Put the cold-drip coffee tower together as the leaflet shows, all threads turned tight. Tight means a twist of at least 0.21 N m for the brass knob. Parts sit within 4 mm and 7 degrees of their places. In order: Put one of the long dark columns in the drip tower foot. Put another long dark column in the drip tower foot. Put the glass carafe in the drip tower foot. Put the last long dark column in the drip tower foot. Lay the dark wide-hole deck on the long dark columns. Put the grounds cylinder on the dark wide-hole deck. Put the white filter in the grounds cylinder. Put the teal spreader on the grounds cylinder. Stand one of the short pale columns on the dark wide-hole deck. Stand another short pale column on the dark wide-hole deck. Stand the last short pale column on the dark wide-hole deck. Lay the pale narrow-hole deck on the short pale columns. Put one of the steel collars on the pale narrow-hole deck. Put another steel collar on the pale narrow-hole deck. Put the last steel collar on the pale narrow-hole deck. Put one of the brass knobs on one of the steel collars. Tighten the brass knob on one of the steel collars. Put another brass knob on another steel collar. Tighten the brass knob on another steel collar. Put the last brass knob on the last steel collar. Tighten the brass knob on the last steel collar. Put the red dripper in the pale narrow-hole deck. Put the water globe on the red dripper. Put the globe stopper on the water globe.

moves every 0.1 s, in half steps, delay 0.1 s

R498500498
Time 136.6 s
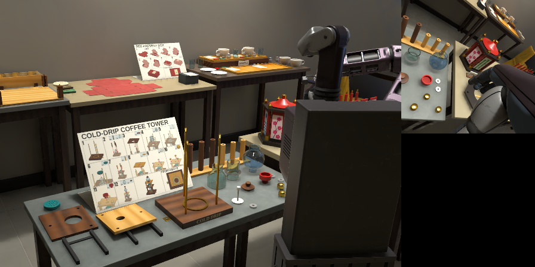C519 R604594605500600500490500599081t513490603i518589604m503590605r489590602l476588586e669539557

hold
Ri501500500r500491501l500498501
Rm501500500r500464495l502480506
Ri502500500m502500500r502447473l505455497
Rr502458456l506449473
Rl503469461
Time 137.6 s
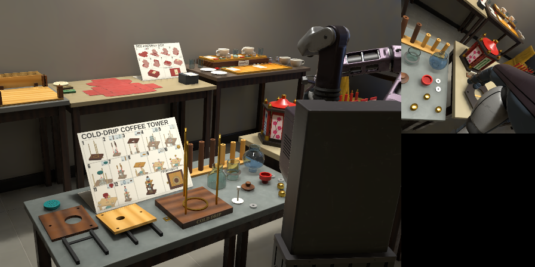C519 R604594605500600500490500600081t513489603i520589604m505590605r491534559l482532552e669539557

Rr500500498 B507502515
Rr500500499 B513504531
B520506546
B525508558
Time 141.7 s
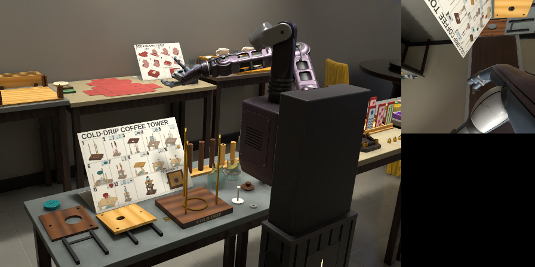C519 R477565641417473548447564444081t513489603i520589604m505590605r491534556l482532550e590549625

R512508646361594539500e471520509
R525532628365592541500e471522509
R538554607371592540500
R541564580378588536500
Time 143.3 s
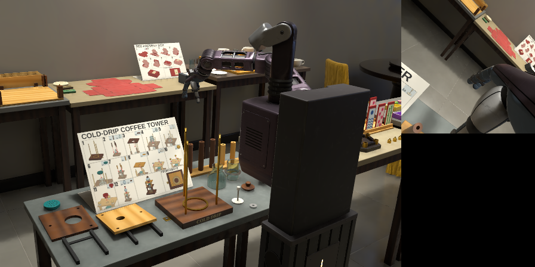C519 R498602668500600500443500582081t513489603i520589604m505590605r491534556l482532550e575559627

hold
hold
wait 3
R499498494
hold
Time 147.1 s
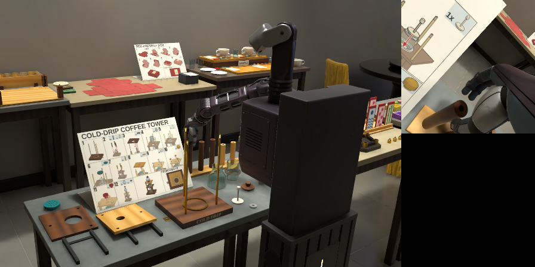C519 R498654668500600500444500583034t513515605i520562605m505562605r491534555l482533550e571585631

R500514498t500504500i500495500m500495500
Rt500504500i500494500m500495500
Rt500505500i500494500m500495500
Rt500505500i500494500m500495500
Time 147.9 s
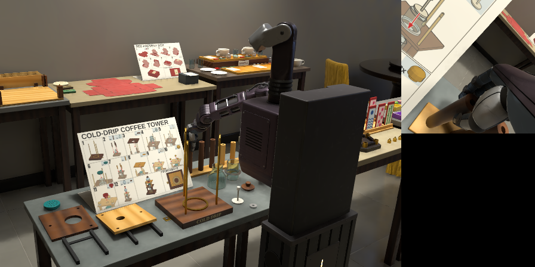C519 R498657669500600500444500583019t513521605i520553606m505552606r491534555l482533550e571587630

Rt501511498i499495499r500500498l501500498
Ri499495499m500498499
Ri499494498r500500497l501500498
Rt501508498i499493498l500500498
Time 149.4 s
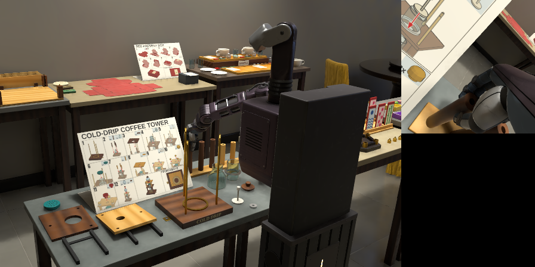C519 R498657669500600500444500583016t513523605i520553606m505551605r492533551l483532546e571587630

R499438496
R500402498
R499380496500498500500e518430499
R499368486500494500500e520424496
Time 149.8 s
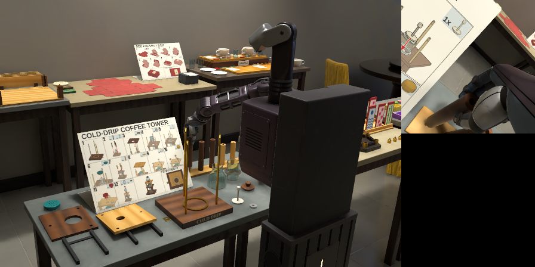C519 R498643669500600500444500583016t513523605i520553606m505551605r492533551l483532546e574577631

R497366472500488500500e521428494
R496374456500480500500e525434491
R494378442500472500500
R491386426500464500500
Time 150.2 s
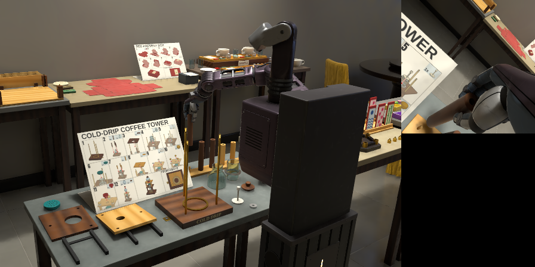C519 R497620664500600500437500578016t513523605i520553606m505551605r492533551l483532546e578566630

R491394414500458498500
R489400404500452498500
R487408397500448500500
R488416390498444500500e506468487
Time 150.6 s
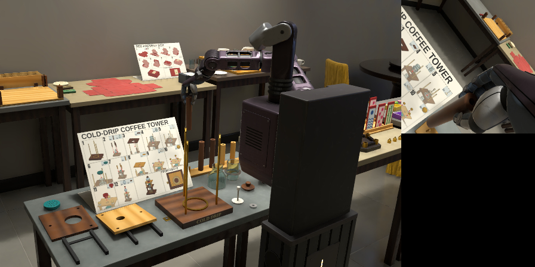C519 R495596645500600501415500553016t513523605i520553606m505551605r492533551l483532546e583555627

R488426386498442500500e498470486
R487436384500442500500
R486448387500444500500
R488466401500450498500
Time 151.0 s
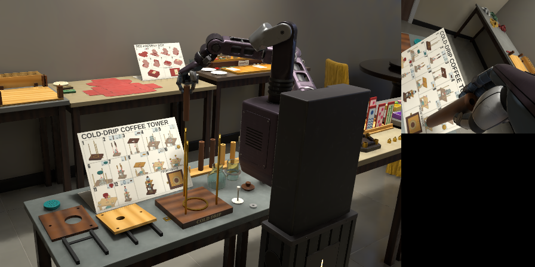C519 R493582623500600501401499517016t513523605i520553606m505551605r492533551l483532546e581550624

R490484421498460498500
R493508450498476500500
R495522474498488500500
R498520490
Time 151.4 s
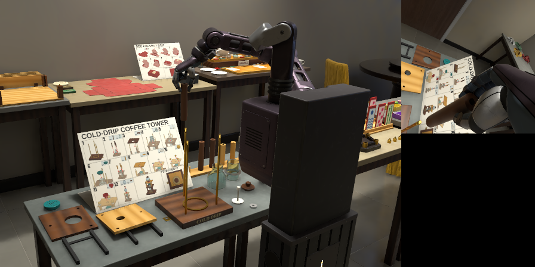C519 R492579610500600500400500493016t513523605i520553606m505551605r492533551l483532546e579550624

hold
hold
hold
R501500496
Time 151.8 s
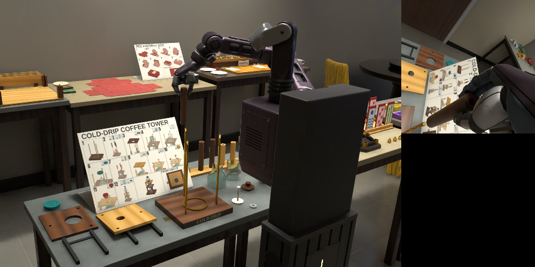C519 R492582609500600500400500492016t513523605i520553606m505551605r492533551l483532546e579551625

R503500493
R506502491
R508502488
R508502488
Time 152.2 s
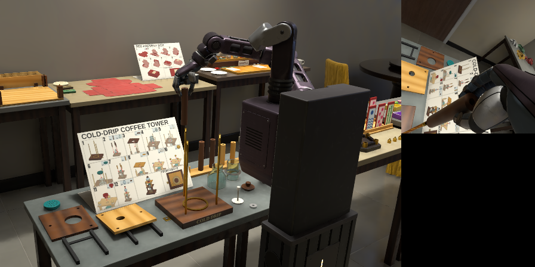C519 R493582608500600500400500492016t513523605i520553606m505551605r492533551l483532546e580552625

R504504491
R503506493
R501508494
R499508496
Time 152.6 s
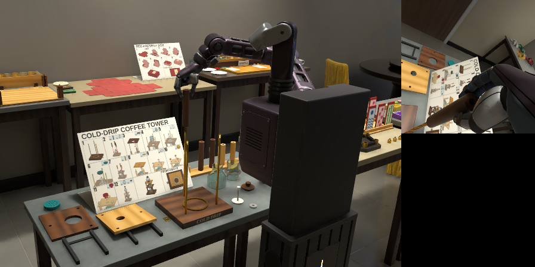C519 R494583607500600500400500492016t513523605i520553606m505551605r492533551l483532546e581552625

R497510496
R498510498
R499510496e502498500
R499510496
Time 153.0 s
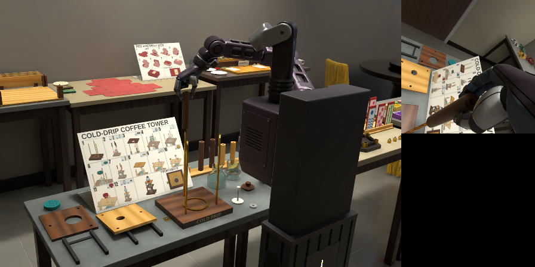C519 R494586607500600500400500492016t513523605i520553606m505551605r492533551l483532546e581552625

R499510496
R500512498
R500512498
R500508498
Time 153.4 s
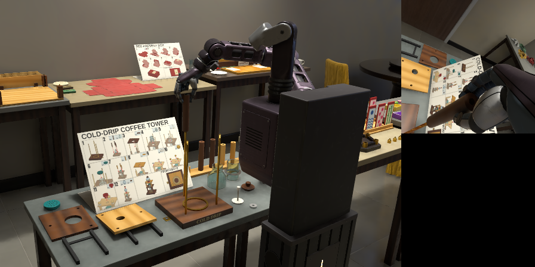C519 R494588607500600500400500492016t513523605i520553606m505551605r492533551l483532546e581553626

hold
hold
hold
R498526498498500500500t500505499i499497499m500499500r500501504l499501503
R498552500492500499500t501509498i499495499m500497499r500501502l499501502
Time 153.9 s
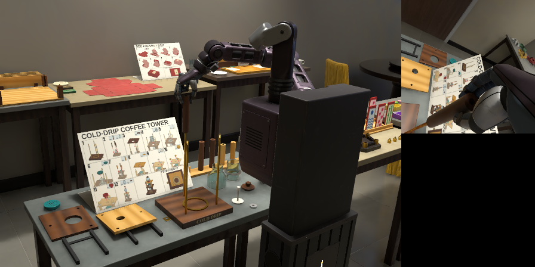C519 R494589607500600500400500492016t513523605i520553606m505551605r492533551l483532546e581554626

R498572502477500498500r500501499l500501500
R499576504463498499500l501501498
R499578506455500498500e504578522
R499576506455500496500r500500498l500500498e501576516
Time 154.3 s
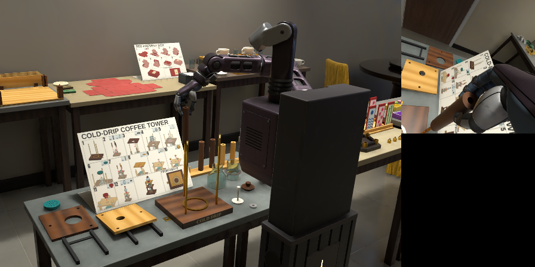C519 R494603608501598481400499491016t513523605i520553606m505551605r492534551l482533547e582568631

R498580502463500497500e496570511
R498588498473500499500
R498592498488500500500m500498499r500501498l500501499
R498592498
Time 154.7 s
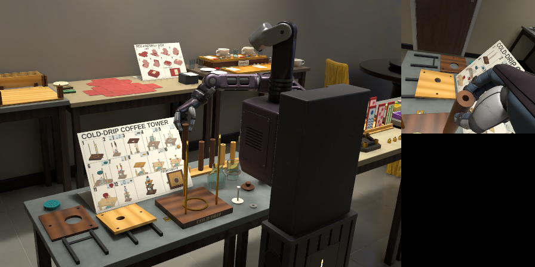C519 R494618608503591460400499491016t513523605i520553606m505551605r492534550l482533545e582579632

R499590496
R499590496
R498586498e491544496
R498578498e493538495
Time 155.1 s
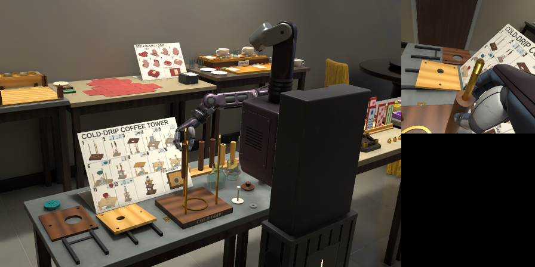C519 R494637608503591458400499491016t512523605i520553606m505551604r492535548l482534544e581590632

R499562496t501510498l500501499
R499550496t501511498i499494498m500498500r500501499
R498536498t501510498
R500528498t501511497
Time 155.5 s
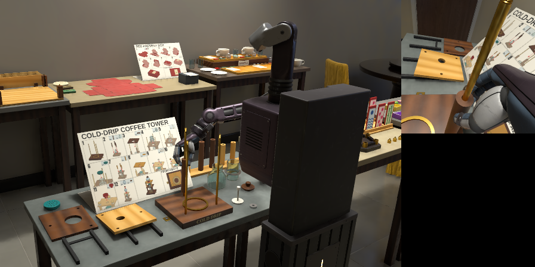C519 R494651608503591458400499491016t512523605i520552606m505551605r492536548l482535544e580598631

R499516496t502513497i499494498m500497499
Rt501511497m500498499l500500499
Rt501509498i499495498
Rt502510497
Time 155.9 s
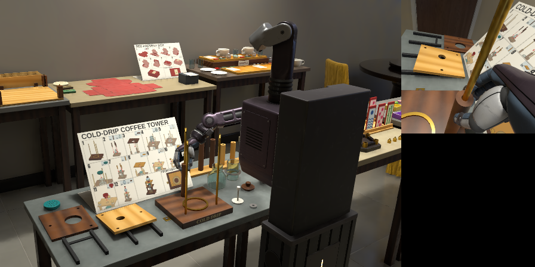C519 R494654608503591458400499491016t512523605i520552605m505551605r492536547l481535543e580600631

Rt502511497i499494498m500497499
Rt501506499i500497500m500499500
R498498498500502500500t500500501i500500501m500500501
Rt500498500i500502500m500502500
Rt500496500i500504500m500505500
Rt500491499i500511499m500512500r500500501l500500501
Rt501487499i500514499m500515500r500499504l500499503
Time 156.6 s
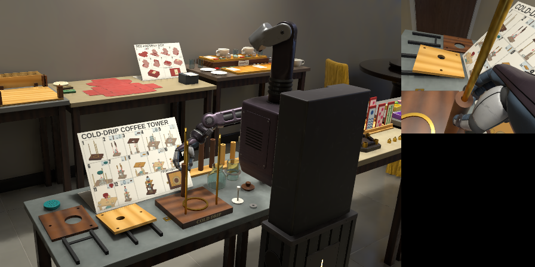C519 R493654608503591458400499492023t512519605i520556606m505554605r492536547l481535543e580599631

Rt501492499r500499503l501497504
Rt500497500r500498505l501499504
Rt500501500
R500498500t500500501m500502500r500499504l500500503
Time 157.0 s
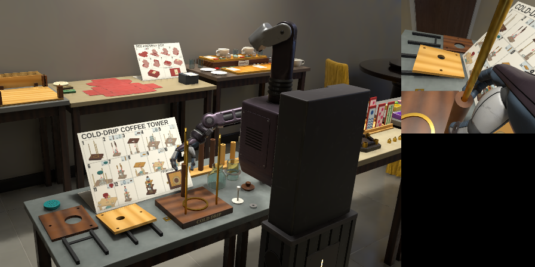C519 R493654608502591458400499492046t513510604i520568605m505568605r492534552l482533547e580599631

R499486514r500500502
R497470531502502500500
R497454537512500500500l500500501
R498446533525500502500t500500499
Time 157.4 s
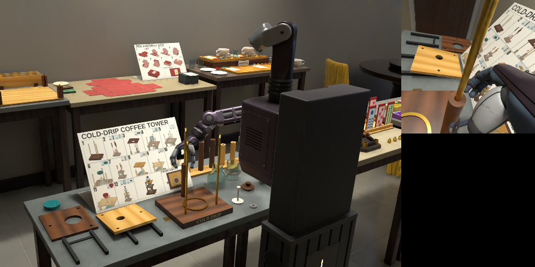C519 R493651611502591459400499492047t513509605i520568605m506569605r492534555l482533549e580598631

R497440519539500503500e501424508
R499438504549500503500
R500438498547500504500
R500444498535502502500
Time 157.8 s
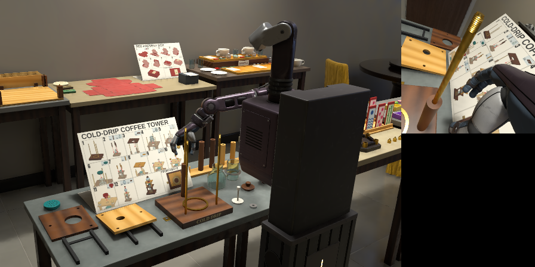C519 R493639617500599486400499492047t513510604i520568605m506569605r492534555l482533550e581581632

R504442513520506500500
R510442533508512499500
R520454565502522500500
R530470596500534500500e539486501
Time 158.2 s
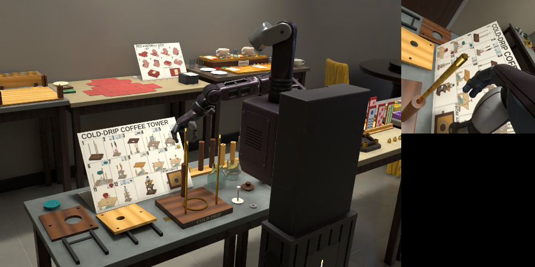C519 R494627622500600499400500498047t513509604i520568605m506569605r492534555l482533550e584574632

R535490616500540500500e537496501
R536504620500542498500e529502501
R536518620502542498500e518508501
R535528616502540500500
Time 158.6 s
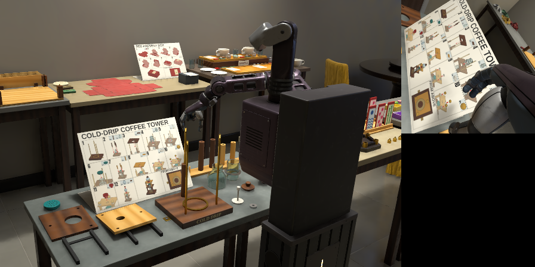C519 R501626646500600498403500526047t513509604i520568605m506569605r492534555l482533550e590574632

R535538616502540500500
R534544608502538500500
R527552591504532499500
R521556569504524499500
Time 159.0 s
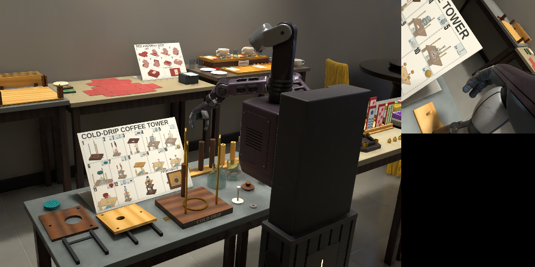C519 R508634669500600499414500551047t513509604i520568605m506569605r492534555l482533550e589580633

R511552537502514500500
R504544513
R500524500
hold
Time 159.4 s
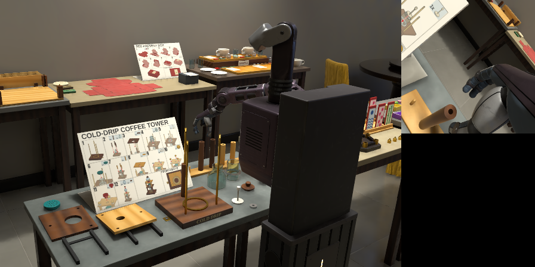C519 R511643676500600499419500558047t513509604i520568605m506569605r492534555l482533550e588584633

R497500496
hold
hold
hold
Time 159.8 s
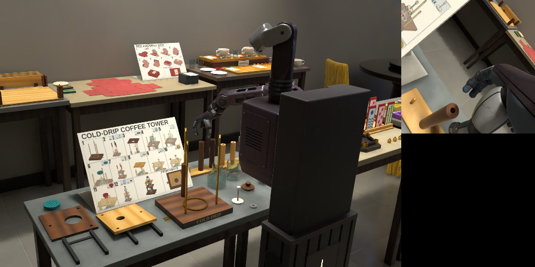C519 R510644677500600500419500558047t513509604i520568605m506569605r492534555l482533550e587585633

R499524496t500506500i500495500m500495500e490506502
R497552496
R497562496i500495500m500495500
R498552498t500504500i500495500m500495500
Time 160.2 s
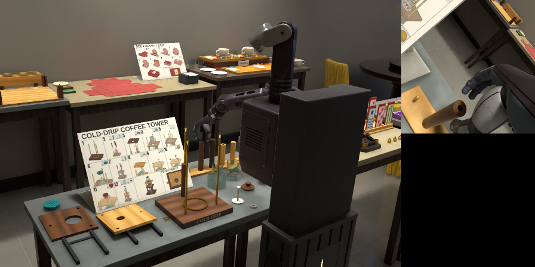C519 R510653676500600500419500558037t513515604i520564605m505564605r492534555l482533550e585588633

R500530498t500503500i500495500m500496500
Rt500503500i500496500m500496500
Rt500504500i500496500m500496500
Ri500496500m500496500
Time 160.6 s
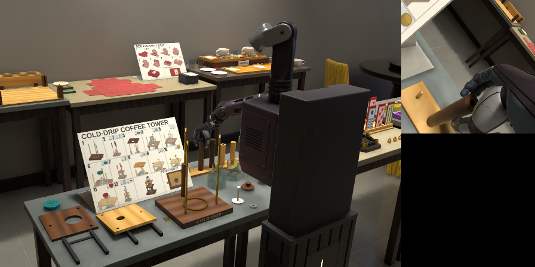C519 R510657676500600500419500558028t513518604i520558605m505559605r492534555l482533550e585591633

Rt500504500i500496500m500496500
Rt500504500i500496500m500496500
Rt500504500i500496500m500496500
Rt500504500i499496500m500496500
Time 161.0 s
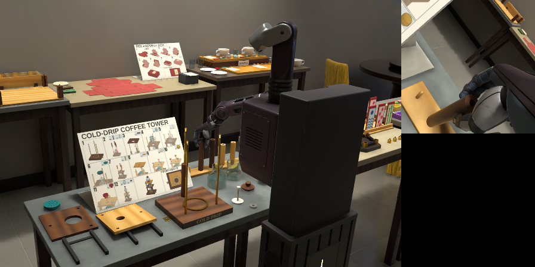C519 R510657676500600500419500558019t513522604i521554605m505554605r492534555l482533550e585591633

Rt500499500i499501500m500495500
Rt500503500i499499500m500499500
Rt500508498i499496499m500498499r500500499l500500499
Rt500510498r500500497l501500498
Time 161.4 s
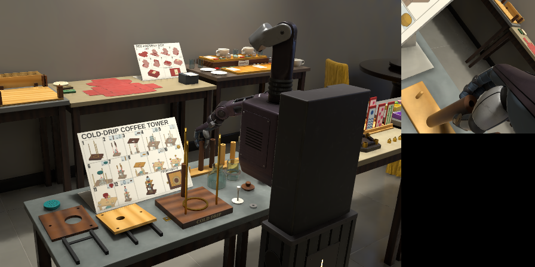C519 R510657676500600500419500558019t513522605i520554606m506553606r492534555l482533550e585591633

Rt500507498
Rl501500498
Rt501507499r500500498l500500498
Rr500500498l500500498
Rr500500498l500500498
hold
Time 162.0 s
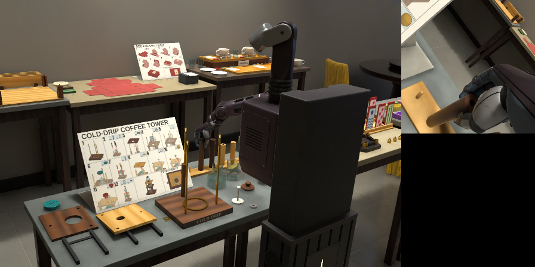C519 R510657676500600500419500558017t512523605i520554606m506553605r492534550l482533545e585591633

hold
Rt502507498r499501499l501499500
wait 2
Rt501506498
hold
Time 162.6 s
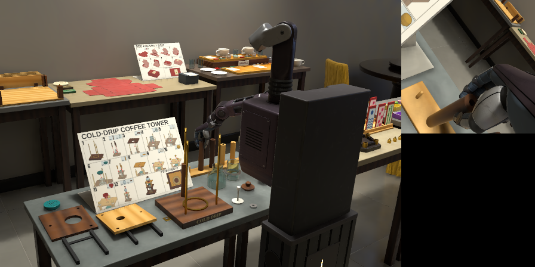C519 R510657676500600500419500558017t513523604i520554606m506553605r491534549l483532545e585591633

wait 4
R500470498
R499438496
R498410490500498500500
R500402480500494500500e522444500
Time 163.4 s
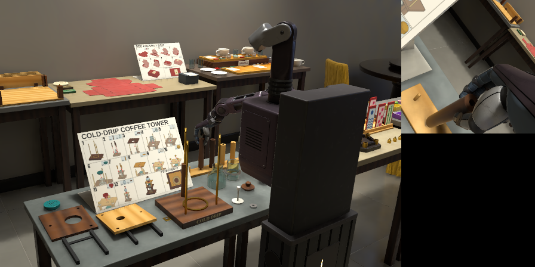C519 R510649676500600500419500558017t513523604i520554606m506553605r491534549l483532545e587586633

R504392457500486500500
R508392431500476498500
R510394411500468498500
R513400402500464500500
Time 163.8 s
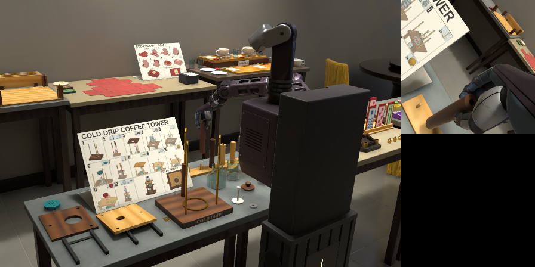C519 R511628667500600500412500548017t513523604i520554606m506553605r491534549l483532545e595574632

R512404396500464500500
R511408392498462500500e536456487
R512410388498460498500
R512412388498460498500
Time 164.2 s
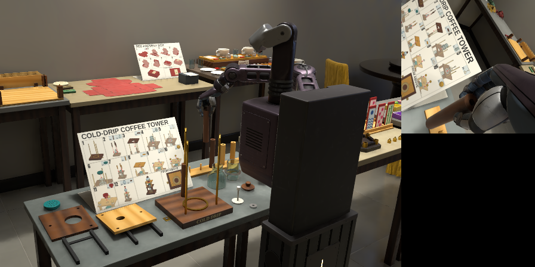C519 R514609646500600501403500524017t513523604i520554606m506553605r491534549l483532545e603566630

R512416386500460498500
R514418384500458500500
R513422382498456500500
R513424382498456500500e496464489
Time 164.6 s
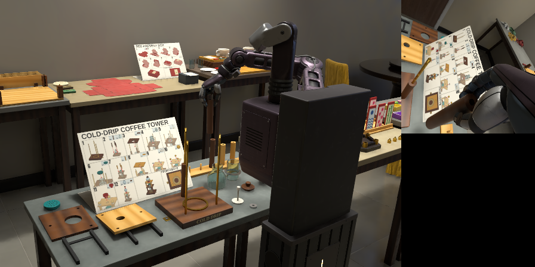C519 R517592624500600501400500497017t513523604i520554606m506553605r491534549l483532545e605560627

R511430382498458498500e488460488
R510440388498460498500e484464489
R509460403498466498500
R508480421498472500500
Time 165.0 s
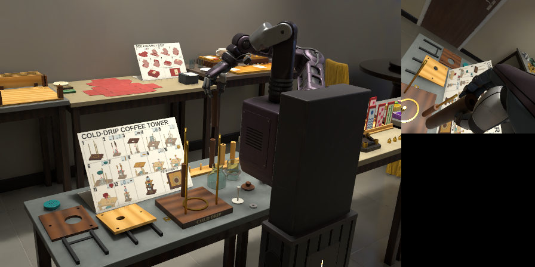C519 R519580604500600501404500472017t513523604i520554606m506553605r491534549l483532545e603554626

R506506452498482500500
R502524477
R499522492
hold
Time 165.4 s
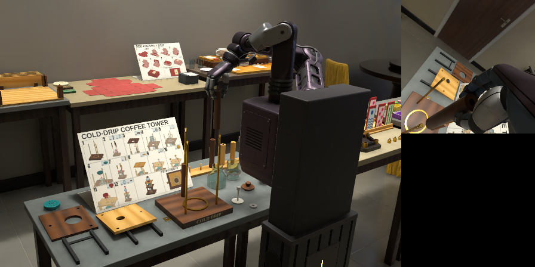C519 R521581593500600500409500459017t513523604i520554606m506553605r491534549l483532545e602553626

hold
hold
hold
hold
R498500500
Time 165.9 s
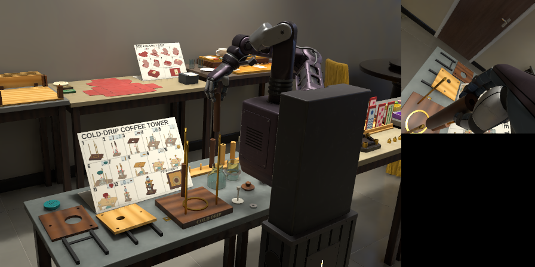C519 R521581593500600500409500459017t513523604i520554606m506553605r491534549l483532545e601553626

hold
R498500498
hold
hold
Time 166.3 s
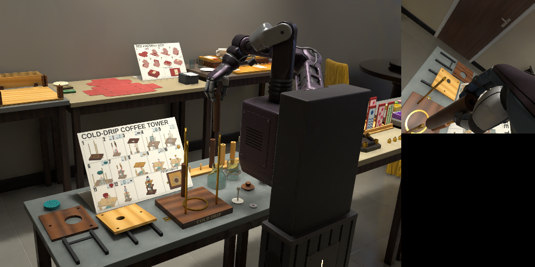C519 R520582593500600500409500459017t513523604i520554606m506553605r491534549l483532545e601554626

R501500496
R505500495
R509500494
R511500492
R511500492
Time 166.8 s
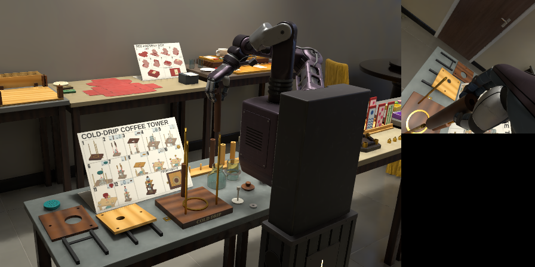C519 R522582593500600500409500459017t513523604i520554606m506553605r491534549l483532545e603554626

R509500492
R507502495
R503504495
R502508498
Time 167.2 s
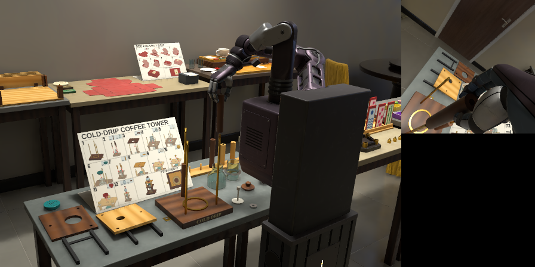C519 R524582592500600500409500459017t513523604i520554606m506553605r491534549l483532545e604554626

R500510498
R498510498
R497508496
R497508496
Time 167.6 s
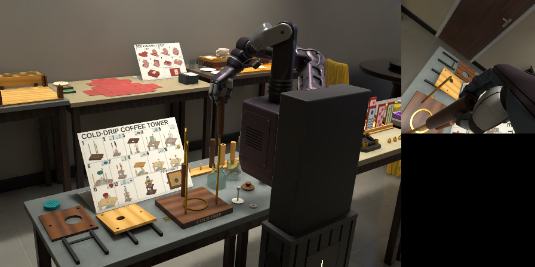C519 R524584592500600500409500459017t513523604i520554606m506553605r491534549l483532545e604555626

R500508498
R500510498
R500510498
R500512498
